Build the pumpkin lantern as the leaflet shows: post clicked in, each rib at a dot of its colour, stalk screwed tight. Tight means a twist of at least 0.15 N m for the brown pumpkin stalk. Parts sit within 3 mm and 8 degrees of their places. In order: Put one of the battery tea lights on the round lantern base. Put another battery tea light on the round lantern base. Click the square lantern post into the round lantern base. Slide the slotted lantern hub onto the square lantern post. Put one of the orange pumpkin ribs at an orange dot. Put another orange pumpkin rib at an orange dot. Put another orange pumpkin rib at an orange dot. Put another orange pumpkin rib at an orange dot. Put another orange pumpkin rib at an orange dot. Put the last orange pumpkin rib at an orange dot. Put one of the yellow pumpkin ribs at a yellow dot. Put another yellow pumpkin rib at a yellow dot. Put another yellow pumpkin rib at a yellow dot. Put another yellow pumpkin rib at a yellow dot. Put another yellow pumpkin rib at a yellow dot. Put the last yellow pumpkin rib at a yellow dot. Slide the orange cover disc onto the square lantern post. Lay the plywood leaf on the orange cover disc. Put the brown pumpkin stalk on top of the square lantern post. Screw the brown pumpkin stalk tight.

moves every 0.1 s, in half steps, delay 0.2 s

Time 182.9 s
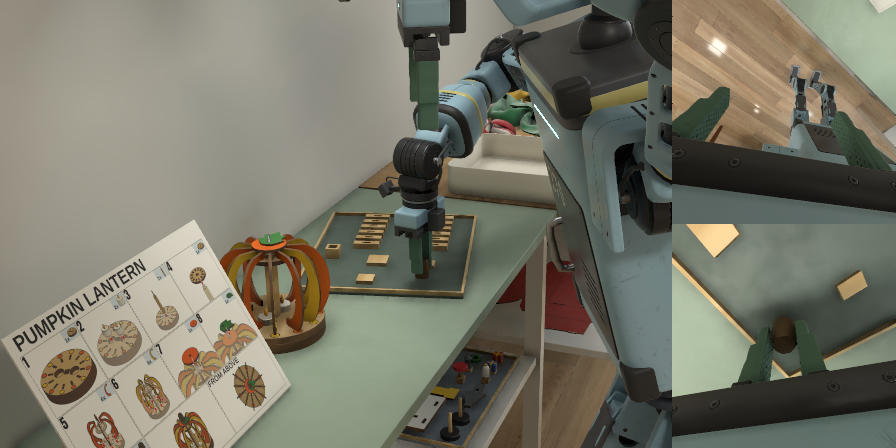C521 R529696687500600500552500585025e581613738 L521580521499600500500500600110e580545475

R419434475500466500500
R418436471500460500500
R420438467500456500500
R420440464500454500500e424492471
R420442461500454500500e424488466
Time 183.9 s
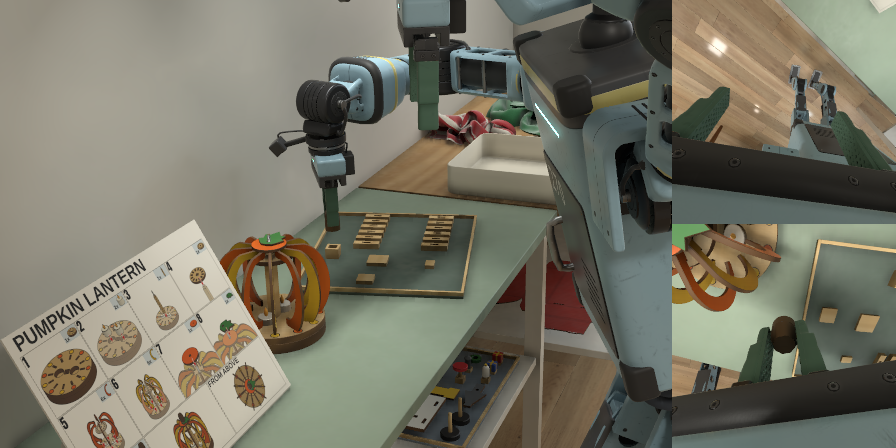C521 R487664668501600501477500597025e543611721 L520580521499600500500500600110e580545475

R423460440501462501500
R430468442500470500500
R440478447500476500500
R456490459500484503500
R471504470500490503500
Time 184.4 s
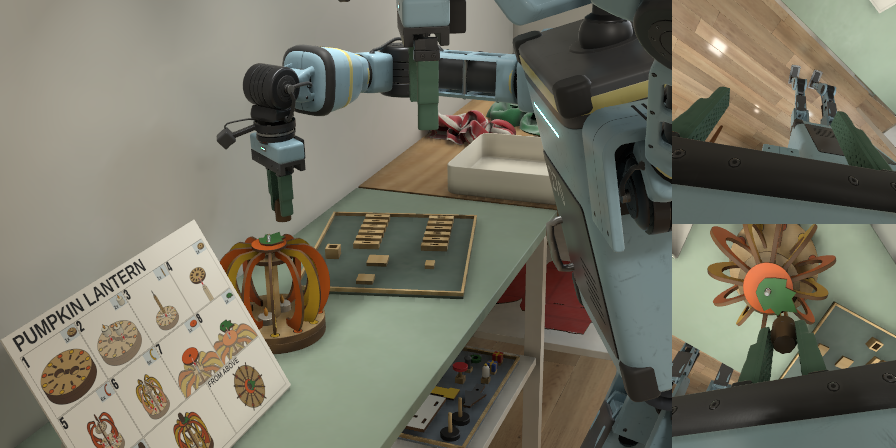C521 R466653651500600501446500584025e526608703 L520580521499600500500500600110e580545475

R485518484
R496526496
R500518500500500500500
hold
R500500500
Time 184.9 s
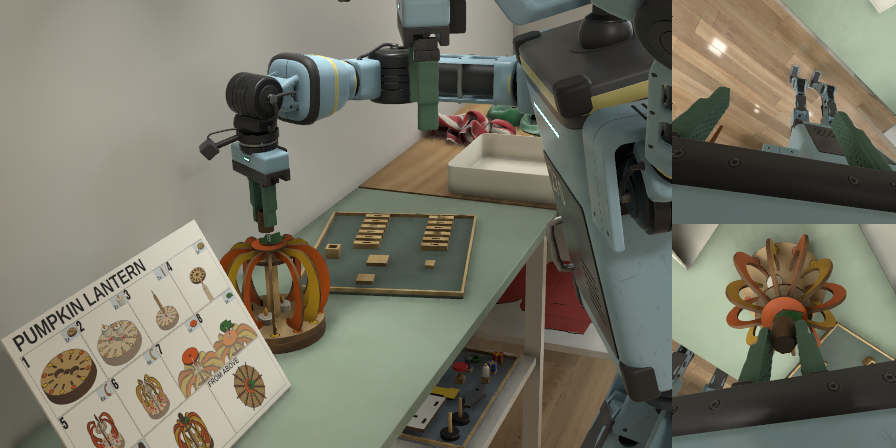C521 R464657648499600501443499582025e523609698 L520580521499600500500500600110e580545475

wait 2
R504504502
R505508503501500499500
R504512502
R501512499
R500512500
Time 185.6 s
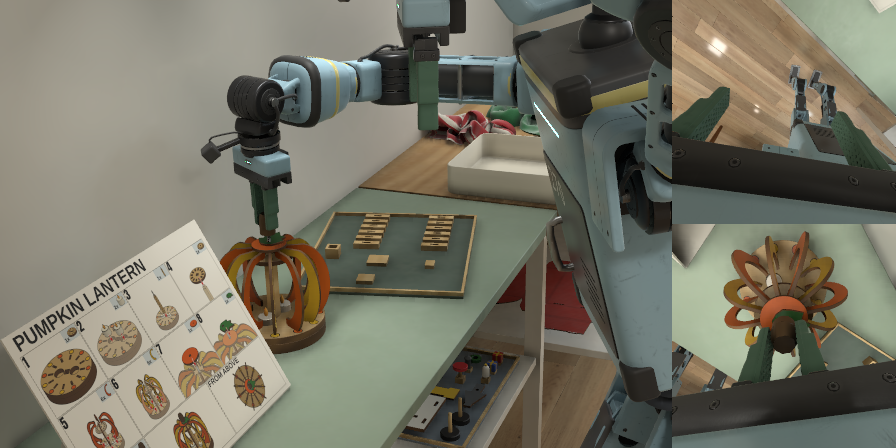C521 R464659648500600501443499582025e523610699 L520580521499600500500500600110e580545475

R500510500
R500508500
R500506500
R500504500
hold
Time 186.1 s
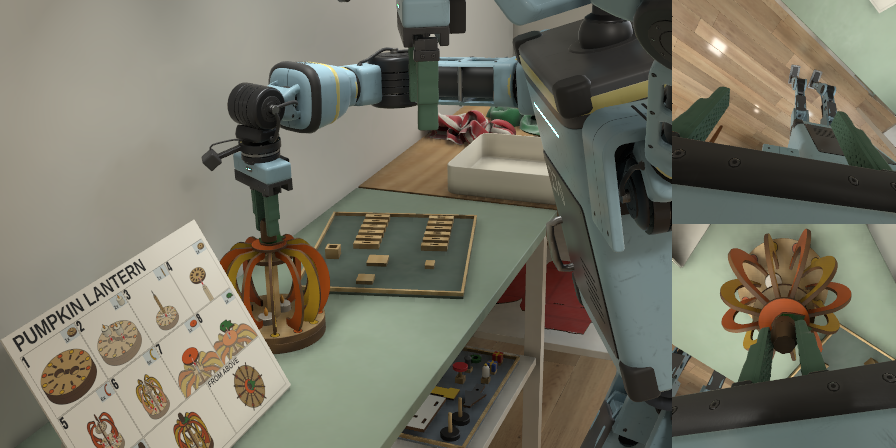C521 R464661648500600501443499583025e523611699 L520580521499600500500500600110e580545475

hold
R500504500500532500500
R500504500500566500500
R499504501500590500500e499498501
R499504501501604499500
R500504503501610499500
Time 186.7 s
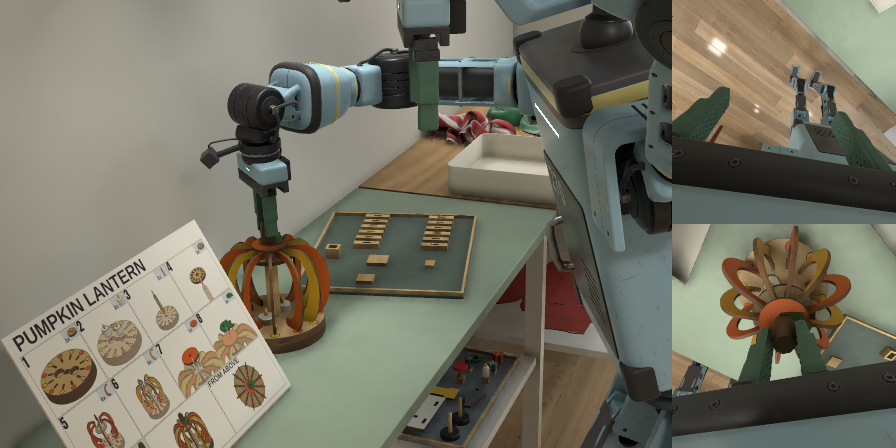C521 R464661648500600501481499598025e523611698 L520580521499600500500500600110e580545475

R500504503503612500500
R501504501503612500500
R501504501503612500500
R500504503503612500500
R500504503503612500500
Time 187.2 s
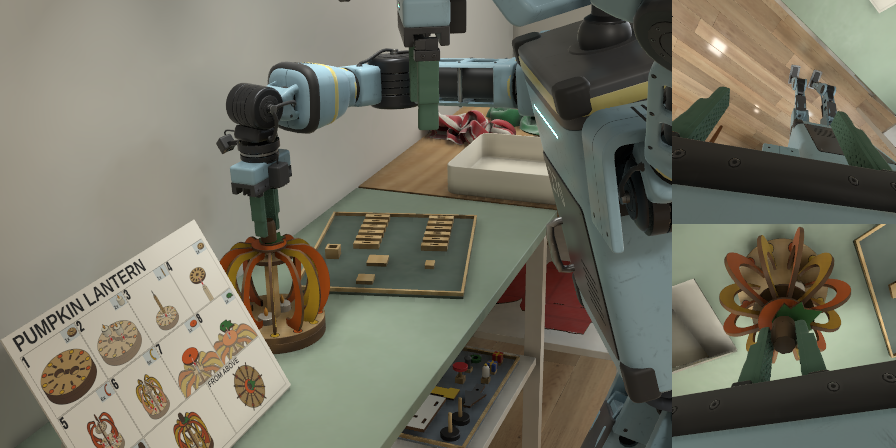C521 R464661648501600500574500567025e523612699 L520580521499600500500500600110e580545475

R501504501503612500500
R501504501501612499500
R500504503501612499500e503498503
R501504501503612500500
R501504501503612500500
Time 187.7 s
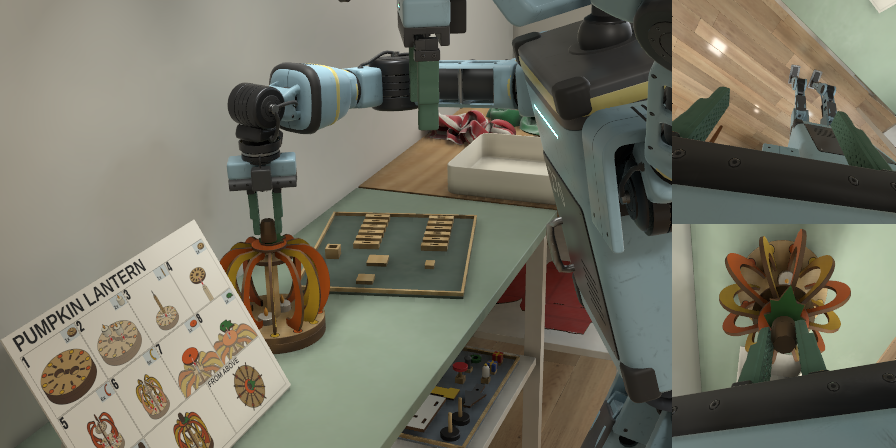C521 R464661649501600499598499481025e524612699 L520580521499600500500500600110e580545475

R500504503501612501500
R500504503501612501500
R501504501503610500500
R500504500503610500500
R499506501503612500500
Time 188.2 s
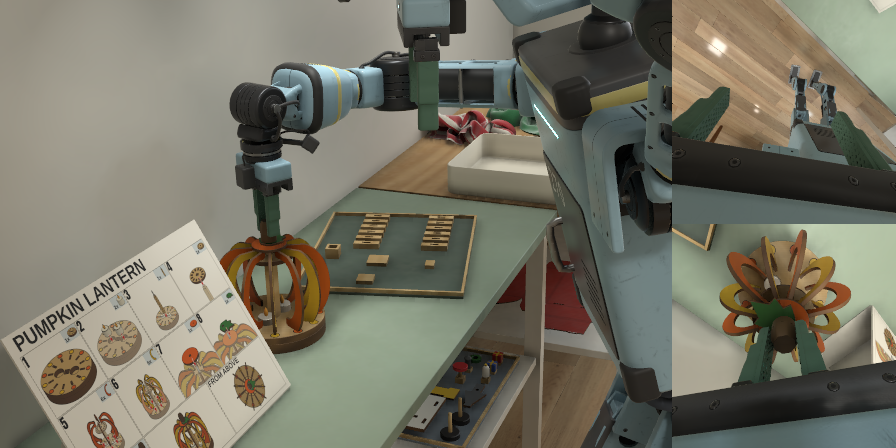C521 R465661648499600498525499403025e524613700 L521580521499600500500500600110e580545475

R500506503504612499500
R501506501504612499500
R501506501503612497500e497498497
R500506503501612499500
R500506503503612497500
